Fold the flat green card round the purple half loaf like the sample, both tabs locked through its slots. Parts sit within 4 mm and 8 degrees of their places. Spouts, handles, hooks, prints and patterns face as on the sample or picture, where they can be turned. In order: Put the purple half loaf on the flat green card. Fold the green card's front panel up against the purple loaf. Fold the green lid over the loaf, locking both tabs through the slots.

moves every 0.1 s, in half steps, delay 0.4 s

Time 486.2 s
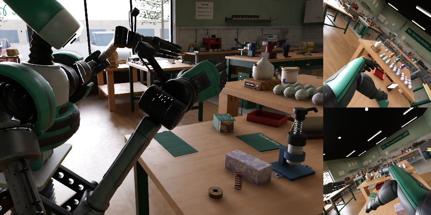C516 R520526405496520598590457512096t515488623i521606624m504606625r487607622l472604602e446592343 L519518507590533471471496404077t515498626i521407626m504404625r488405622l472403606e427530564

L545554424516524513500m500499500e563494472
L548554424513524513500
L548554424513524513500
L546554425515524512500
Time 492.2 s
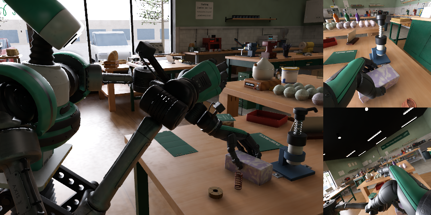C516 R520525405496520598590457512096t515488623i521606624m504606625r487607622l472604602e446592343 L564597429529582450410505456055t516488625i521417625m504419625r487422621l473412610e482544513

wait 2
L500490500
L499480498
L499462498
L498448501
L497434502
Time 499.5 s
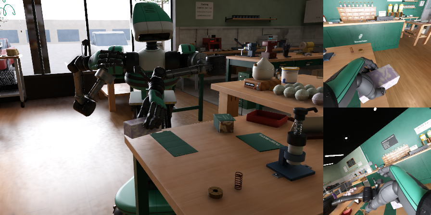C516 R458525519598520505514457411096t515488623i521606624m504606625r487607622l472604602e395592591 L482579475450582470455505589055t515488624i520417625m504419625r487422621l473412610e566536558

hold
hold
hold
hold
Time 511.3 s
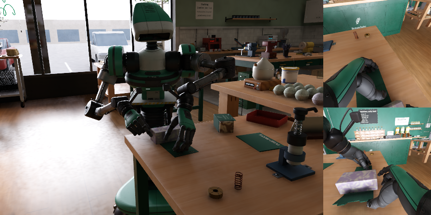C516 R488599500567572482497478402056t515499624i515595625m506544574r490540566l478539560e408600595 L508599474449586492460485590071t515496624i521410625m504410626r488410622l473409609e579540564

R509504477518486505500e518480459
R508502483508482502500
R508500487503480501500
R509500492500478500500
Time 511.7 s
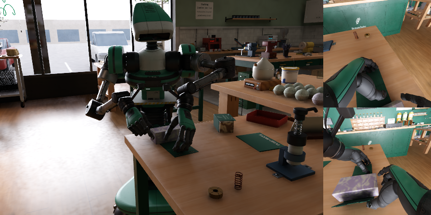C516 R490598495565576497500496400056t515498624i515595625m506544574r490540566l478539560e412596584 L508599474449586492460485590071t515496624i521410625m504410626r488410622l473409609e579540564

R506500494500484500500
hold
R501500497500498500500
hold
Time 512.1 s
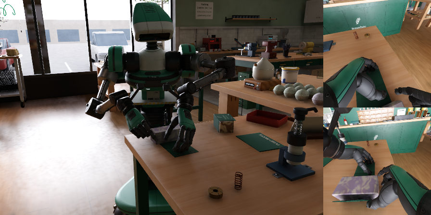C516 R492598493564576510515500401057t515497624i515595625m506544574r490540566l478539560e413592579 L508599474449586492460485590071t515496624i521410625m504410626r488410622l473409609e579540564

Rt499502500i500498500
R500502500t500502500i501494500
R498502501t500501500i500494500
Ri500494500 Lr496498500
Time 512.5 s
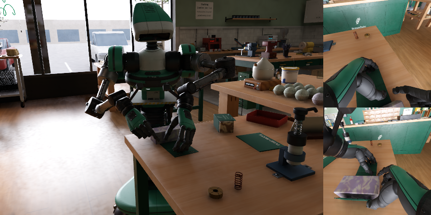C516 R492598493563576512518500402057t515497624i515595625m506544574r490540566l478539560e413592578 L508599474449586492460485590071t515496624i521410625m504410626r488410622l473409609e579540564

R497502499i500494500
Ri500494500
Ri500494500
R500500500i500494500
Rt500504500i500498500 Lr497499501
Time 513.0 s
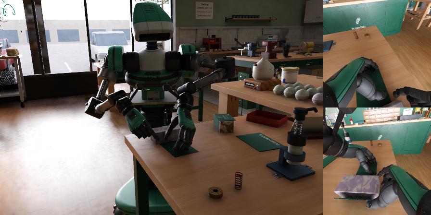C516 R492598494563576512518500402053t515498624i515588625m506544574r490540566l478539560e413592578 L508599474449586492460485590071t515496624i521410625m504410626r487410622l473409609e579540564

Rt500509501i500495500m500500499r500500499l501500499
Rt500515501i501489499m500500497r500500497l501500497
Rt500517501i501484499
Ri502483498m500500497r500500497l501500497
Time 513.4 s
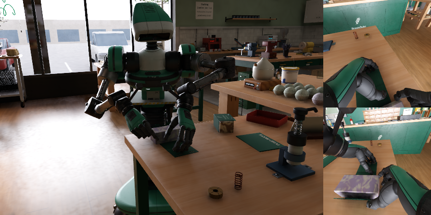C516 R491598494563576512518500402050t515498624i515583625m506544574r490540566l478539560e413592578 L508599474449586492460485591071t515496624i521410625m504410626r487410621l473409609e579540564

Rt500512499i502481497m500500497r500500497l501500497
Rm500500497
Rm500500497r500500497l500500498
Rt500513500i501484498m500500497r500501497l500500498 Lr498498501
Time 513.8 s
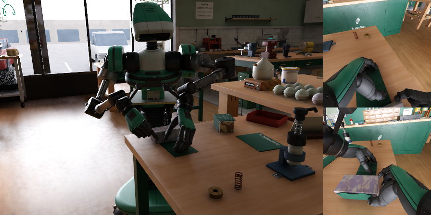C516 R491598494563576512518500402040t515507625i515581625m506544571r490540564l479539557e413592578 L508599474449586492460485591071t515496624i521410625m504410626r487410621l473409609e579540564

Rm500500497l500500498
R500502500i501483498m500500497r500501497l500501498 L501512504
R501502497500500500500 L501506502
R501500494505500504500m500501498r500501498l500501499 L504492499
R503498493514500507500 L505478497
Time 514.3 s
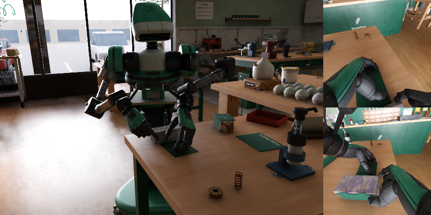C516 R491598494563576511518500402040t515507625i516580625m506544566r490541559l479539553e413592578 L508599474449586492460485590071t515496624i521410625m504410626r488410621l473409609e579540564

R505494489523500509500 L507466493
R505492487529500511500t501516499m500500499r500501499l500501499 L509464492r502501499
R506494484534500515500 L512472489
R508494483536500517500 L513480487
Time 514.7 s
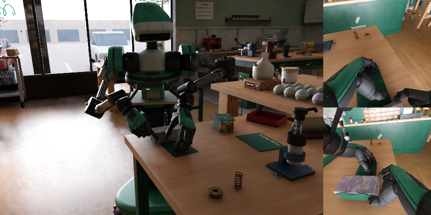C516 R492598493562577515518505402041t515505625i515578625m506545564r490542557l478541552e414590576 L509598474449586493460483590071t515496624i521410625m504410626r485409622l473409609e579540564

R508496483536500517500 L510488486
R506498484534500515500 L508492487
R506498484534500515500t503517500i501487498r499501500e542432455 L508498490
R507500481534500515500 L506502494
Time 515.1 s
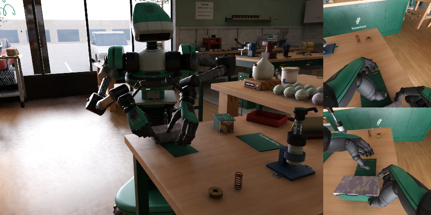C516 R493597490554577533516529406041t514504625i516577625m506545563r490542556l478542551e420581566 L511591472449586494460483590071t515496624i521410625m504410626r487410621l473409609e579537564

R506500484532500515500 L504506495
R505502487528502513500 L504508495
R501502494512502507500 L505508497
R498500504493500497500 L505508497
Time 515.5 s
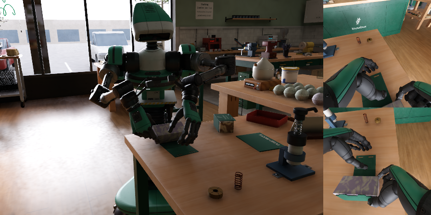C516 R494596488547573550513551415041t515504625i516577625m506545563r490543556l478542551e427571558 L513590469449586494460483590071t515496624i521410625m504410626r487410621l473409609e579537564

R493502512477500491500 L503508498
R491502516469502487500 L501508497
R491502518466502485500e426560533 L500508500
R492504517466500485500e428552536 L500508500
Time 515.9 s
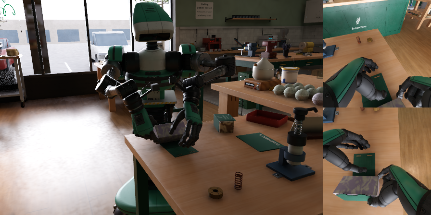C516 R494596487543568559510561422041t515504625i516577625m506545563r489543556l478542551e435561553 L514592468448585494460483590071t515496624i521410625m504410626r487410621l473409609e578538563

R493504519466500485500e439548541 L501508502
R492506520467500484500 L501510502
R492506517467500484500 L500508500
R492508517466500485500 L498510501
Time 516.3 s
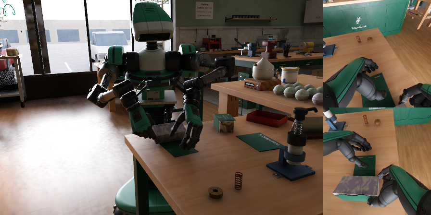C516 R493596489549575544514543411041t515504625i516577625m506545563r489543556l478542551e424571558 L514594468449586494460483590071t515496624i521410625m504410626r487410621l473409609e578539563

R494508516469500487500 L498508501
R496506512478500488500 L499508503
R497504507486500493500 L499506503
R498502504492500496500 L501504502
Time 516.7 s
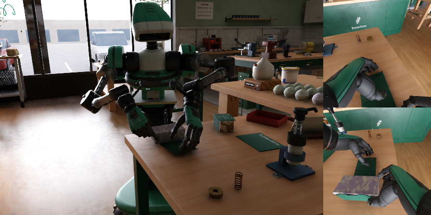C516 R492597492559578522517514402041t515504625i516577625m506545563r489543556l478542551e410583570 L514596468449586494460483590071t515496624i521410625m504410626r487410621l473409609e578540563

L498502508
L492500520
R501500502500500500500 L485488532
L482472538
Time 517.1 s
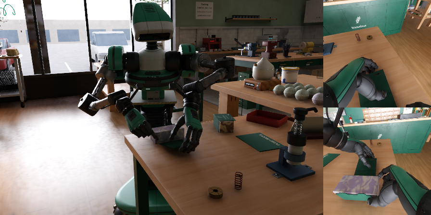C516 R491598493563577512518500402041t516505625i516578625m506545563r489543556l478542551e406587576 L514597469449586494460483590071t515496624i521410625m504410626r487410621l473409609e578540563

L479458543l499503501
L475450546500500500500i500502500
L478446546497500499500l499504502e518468512
L478448546
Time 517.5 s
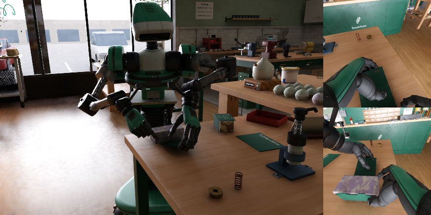C516 R491598493563577512518500402042t516504625i516577625m506545563r489543556l478542551e406587576 L512595474449586493460484590072t515496624i521409625m504410626r487410621l473405607e581539565

L479456551497500499500l500503501
L475464556494500499500
L474474561493500497500
L472482562492500496500
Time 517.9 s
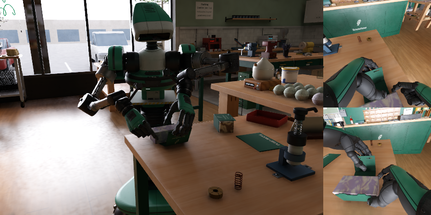C516 R491598493563577512518500402042t516504625i516577625m506545563r489543556l478542551e406587576 L507584483449586492460485590071t515496624i521411625m504410626r487410621l472409609e585533568

L472494565491500497500
L472504565491502497500
L476514557491502497500l499497499
L480520545492500496500l499495498
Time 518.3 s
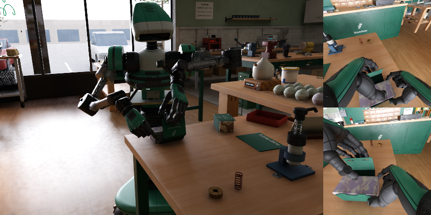C516 R491598493563577512518500402042t516504625i516577625m506545563r489543556l478542551e406587576 L502578496451586487460491591071t515496624i521411625m504410626r487410621l473413610e588530570

L485520534495500496500
L486516529r500501500
L490514524500500500500
L492514517l499497499
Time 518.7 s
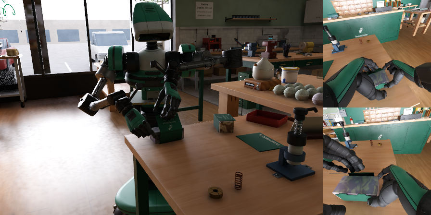C516 R491598493563577512518500402042t516504625i516577625m506545563r489543556l478542551e406587576 L497580507454587481460499591071t515496624i521411625m504410626r488410621l473412610e589531571

L495514511
L497514509e496498498
L497516507r500502501
L498518504
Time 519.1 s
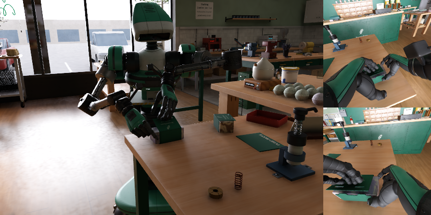C516 R491598493563577512519500402042t516504625i516577625m506545563r489543556l478542551e406587576 L495582512454587480460500592071t515496624i521411625m504410626r488409621l473412609e588532570

L500518500
L504510492
L505504487
L505504487
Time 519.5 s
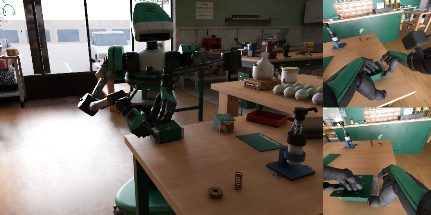C516 R491598493563577512518500402042t516504625i516577625m506545563r489543556l478542551e406587576 L494586514454587480460500592071t515496624i521411625m504410626r488410622l473411609e587532569

L505506489
L503510493r499497500
L502510496
Lr498494500
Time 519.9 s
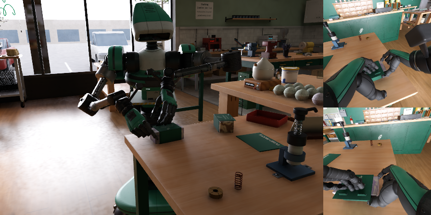C516 R491598493563577512518500402042t516504625i516577625m506545563r489543556l478542551e406587576 L495588512455587480460500592071t515496624i521411625m504410626r488413622l473411609e587533569

Lr498493500
Lr497492500
Lr497491500
Lr497491500
Lr497491500
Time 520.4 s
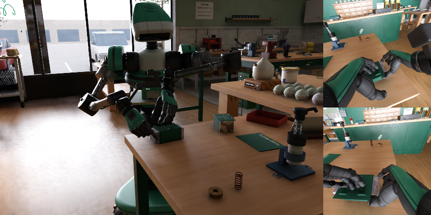C516 R491598494563577512518500402041t516504625i516577625m506545563r489543556l478542551e406587576 L495588511455587479460501592071t515496624i521411625m504410626r488414621l473411609e587533569

R501502497 Lr497491500
hold
Lr497493501
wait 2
Rt501516499i501487498 Lr498496501
Rt500507500i500494499 L501506497r498498500
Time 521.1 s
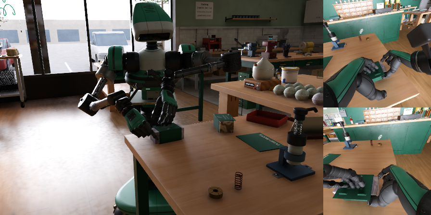C516 R491598493563577512518500402041t516504625i516577625m506545563r489543556l478542551e406587576 L495588511455587479460501592071t515496624i521411625m504410626r487408621l473410609e587533569

R502502499t500499500i500501500 L501500497
L502490499r498501500
R501500497t500499500i500502500 L504478499
R494492499t500499500i500502500 L511462505r501503500
R487480499t500498500i500504500 L519450511r502504500
R476462497t500491500i500514500m500499505r500500503l500499501 L529440514
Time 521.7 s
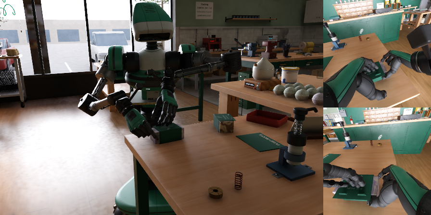C516 R491598493563577512518500402044t516502624i515578625m506545563r489543556l478542551e406587576 L495587511455587480460500591071t515496624i521411625m504410626r486406622l473410609e588533570

R467450494t499489499i500518500m500500506r500498506l501498505 L534436515
R458442492t499493500m500500507r500499504l501499504e484482491 L534436515
R459440494m500500506r500498506l501499503 L532440515
R459440494t500502501m500499505r501498503l501498503 L522454512
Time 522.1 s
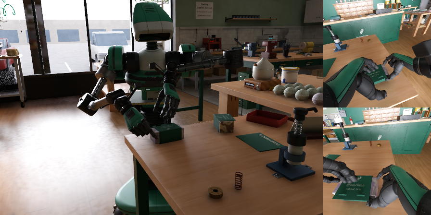C516 R489594493563577512518500402050t516498625i515584625m506544564r489543557l478541551e404585575 L499577513454587480460500591071t515496624i521411625m504410626r487409622l473410609e592529573

R462444494t500504500r501498503l501498503 L516470509
R471458496m500500502r500500502 L508486504
R481472496t500502500r500500502
R491486497l500501501
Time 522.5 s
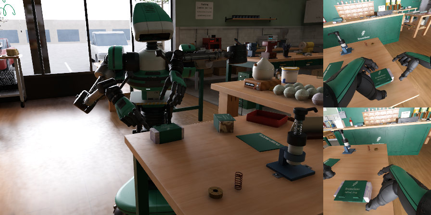C516 R480582491563577511518500402064t515492624i515598625m506544572r490541563l479539556e401581573 L506565516454587480460500591071t515496624i521411625m504410626r487410622l473410609e597525580

hold
Rl500501501
hold
hold
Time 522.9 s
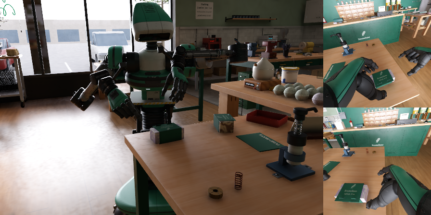C516 R476575490563577511518500402061t515495624i515598625m506544574r490540566l479538558e399578572 L507564516454587480460500592071t515496624i521411625m504410626r487410622l473410609e598525581

hold
R501500502
R499498503 L502500499
hold
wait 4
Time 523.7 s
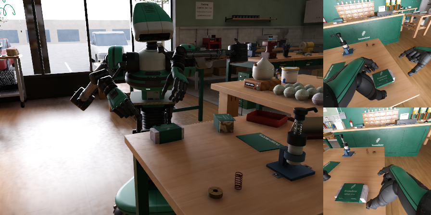C516 R476575491563577512518500402061t515495625i515598625m506544574r490540566l479539559e399578572 L507564516454587480460500592071t515496624i521411625m504410626r487410622l473410609e598525581

hold
hold
hold
hold
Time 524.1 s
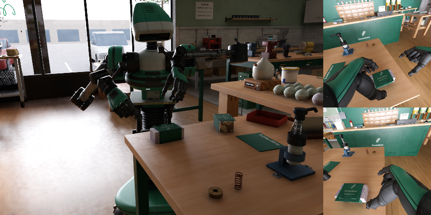C516 R476575491563577512518500402061t515495625i515598625m506544574r490540566l479539559e399578572 L507564516454587480460500592071t515496624i521411625m504410626r487410622l473410609e598525581

hold
hold
hold
hold
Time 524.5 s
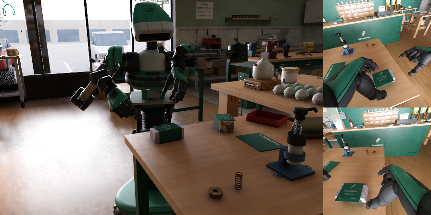C516 R476575491563577512518500402061t515495625i515598625m506544574r490540566l479539559e399578572 L507564516454587480460500592071t515496624i521411625m504410626r487410622l473410609e598525581

done
